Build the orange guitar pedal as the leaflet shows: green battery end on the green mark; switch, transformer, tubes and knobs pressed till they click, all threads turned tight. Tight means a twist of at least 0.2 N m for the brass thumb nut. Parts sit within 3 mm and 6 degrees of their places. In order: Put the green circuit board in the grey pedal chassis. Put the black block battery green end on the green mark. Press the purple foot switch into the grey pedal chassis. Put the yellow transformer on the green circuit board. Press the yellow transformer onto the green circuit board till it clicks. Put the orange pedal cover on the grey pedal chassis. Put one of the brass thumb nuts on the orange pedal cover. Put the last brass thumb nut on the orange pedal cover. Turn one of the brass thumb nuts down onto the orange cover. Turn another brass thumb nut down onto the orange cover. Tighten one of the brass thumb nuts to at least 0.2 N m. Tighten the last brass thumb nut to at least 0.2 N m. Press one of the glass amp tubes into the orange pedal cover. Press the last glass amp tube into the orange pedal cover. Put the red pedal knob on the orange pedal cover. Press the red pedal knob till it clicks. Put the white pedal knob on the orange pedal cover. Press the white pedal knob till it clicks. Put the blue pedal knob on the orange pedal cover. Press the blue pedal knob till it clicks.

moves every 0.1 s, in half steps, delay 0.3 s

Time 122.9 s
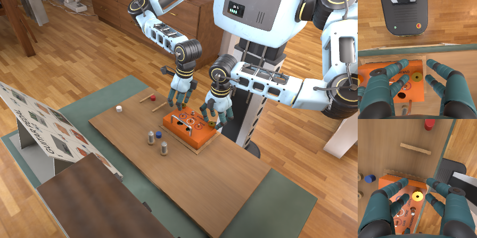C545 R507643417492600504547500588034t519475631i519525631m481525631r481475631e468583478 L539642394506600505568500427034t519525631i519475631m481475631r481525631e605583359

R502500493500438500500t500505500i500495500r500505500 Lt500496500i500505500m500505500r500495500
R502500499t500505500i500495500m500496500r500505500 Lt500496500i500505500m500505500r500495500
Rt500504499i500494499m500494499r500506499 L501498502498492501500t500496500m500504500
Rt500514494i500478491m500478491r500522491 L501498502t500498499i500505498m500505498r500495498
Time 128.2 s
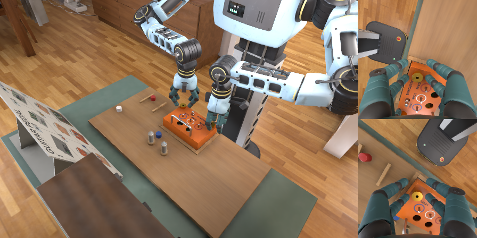C545 R511643420501600508599500489034t519475631i519525631m481525631r481475631e473592482 L540643390507600496457500410035t519525631i519475631m481475631r481525631e603576356

R486500485500344500500 L490500520500344500500
R489500483500344500500 L486500518500344500500
R494500482500344500500 L483500514500344500500
R500502480500344500500 L480502510500344500500
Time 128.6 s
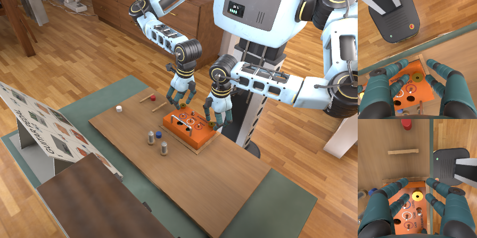C545 R507643418493600505565500576034t519475631i519525631m481525631r481475631e470586479 L540643394507600504551500414035t519525631i519475631m481475631r481525631e604580358

R502502480500354500500t500505500i500495500m500495500r500505500 L481502505501352502500t500495500i500505500m500505500r500495500e510526515
R505500486500394500500 L487502503501392502500e507516509
R502498493498438501500t500505500m500495500 Lt500495500i500505500m500505500r500495500
Rt500505500i500495500m500495500r500505500 L497500502500474500500t500495500i500505500m500505500r500495500
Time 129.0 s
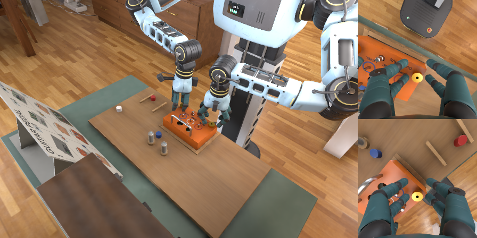C545 R506643415492600500495500600034t519475631i519525631m481525631r481475631e467580478 L537643396503600508596500472035t519525631i519475631m481475631r481525631e606586360

Rt500504499i500495499m500494499r500505499 Lt500496499i500506499m500506499r500494499
R501500502500498500500t500514494i500478491m500478491r500522491 Lt500486494i500521491m500522491r500479491
Rt500523488i500466480m500465479r500535480 L501498502t500478488i500533481m500535480r500466480
Rt500520489i500470481m500465478r500536478 Lt500482490i500528483
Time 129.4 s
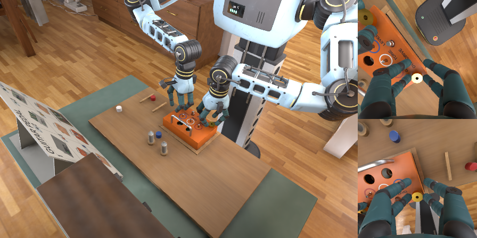C545 R506643413492600495450500586020t519482631i519519631m481519631r481481631e466577477 L535643396499600509598500519021t519518631i519481631m481481631r481519631e607588362

R501500502500508500500t500491505i500513506m500501501r500501501 L504498502500508500500t500509505i500487506m500500501r500500501
R499500508500548500500t500489505i500515506 L508498501500548500500t500511505i500486506
R498500514500594500500 L516498500500594500500
R499500521500630500500 L520500497500630500500m500503499
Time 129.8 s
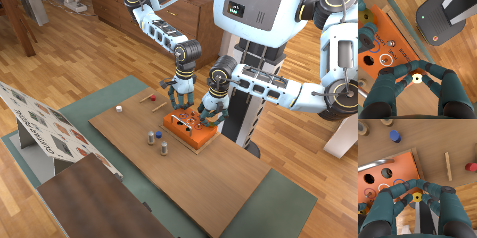C545 R506643413492600496450500586000t519493626i519503625m481516630r481483630e466577477 L535643396499600509598500519000t519507626i519497625m481483631r481516630e606588362

R500500523500648500500r500503500 L521500494500646500500t500501501i500497501m500503499r500498500
R506500523500654500500i500501501m500497500 L520500490500654500500m500504499
R510500523501656502500t500501500i500499500m500497499r500504499 L517498486500656500500t500499500r500497499
R515500519501656502500i500499500 L515498483500656500500m500505499
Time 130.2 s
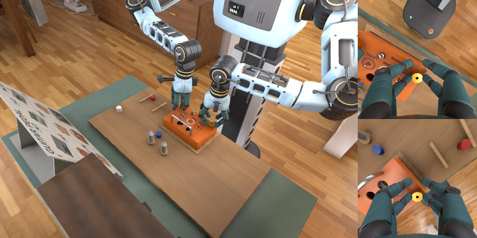C545 R506643415492600499487500599018t519483631i519517630m481519632r481481632e467579477 L537643396502600508598500480017t519517631i519484630m481481632r481518632e606586360

R518500516501656502500i500499500m500496498 L511498481500656500500r500496499e485464487
R520500512500656500500r500505498 L505498481499656498500
R522500508500656500500 L501498479499656498500m500505498
R524500504500656500500m500495499 L497498480499656498500m500506498r500495498
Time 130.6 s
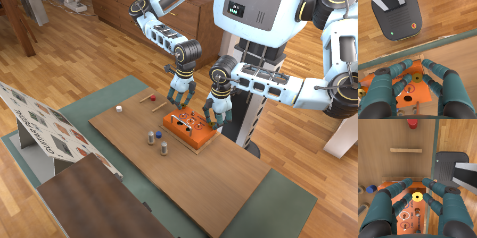C545 R507643418494600506566500575018t519483631i519517631m481519632r481481632e469585479 L540643394507600504549500413018t519517631i519483631m481481632r481518632e605581358

R524500499500656500500r500505498 L492498481499656498500
R522500493500656500500m500494498 L488498484500656500500r500494498
R520500490500656500500r500506498 L485498487500656500500m500506498
R517500486500656500500m500493498 L481498492500656500500
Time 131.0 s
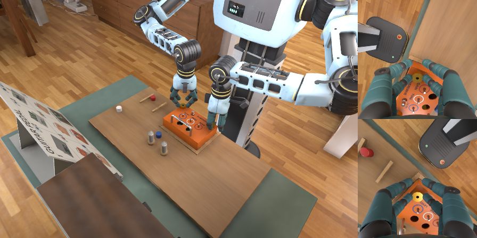C545 R511643420501600508599500488017t519483631i519517631m481519631r481482631e473592482 L540643390507600496456500410018t519517631i519483631m481482632r481519632e603576356

R513500485500648500500t500493500i500507500m500501499r500499499 L481498495500648500500t500506500i500494500m500500498r500500498e485468494
R509498488500608500500t500492500i500508500m500504499r500496499 L486498498500608500500t500508500i500492500m500496498r500503498e491476495
R505498493500562500500m500505499r500495499 L492498499498562501500m500495498r500504498
Rt500497500i500504500m500504499r500496499 Lm500495499r500504499
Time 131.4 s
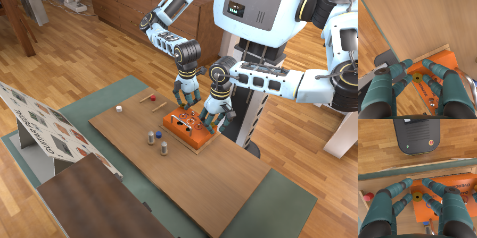C545 R514643418507600506564500423017t519483631i519517631m481518631r481482631e478599484 L538643387503600492406500465018t519517631i519483631m481482631r481519632e601572355

Rm500504500r500497500 Lm500496501r500504501
Rm500502501r500498501 L501500502500502500500
hold
hold
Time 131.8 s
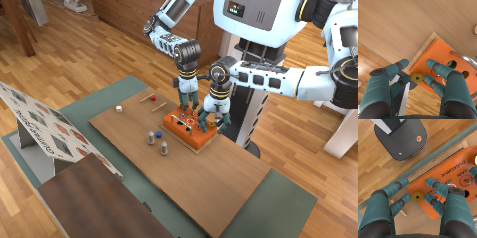C545 R515643416508600502521500402033t519475631i519525631m481523630r481477630e482602485 L536643387499600491401500512033t519525631i519475631m481477630r481523630e600569354

R499498508500452500500 L508498504500452500500
R494498515500404500500 L515496503500404500500
R489498519500366500500 L521496507500366500500
R485496517500352500500 L522496508500352500500
R483496514500346500500 L520498515500346500500
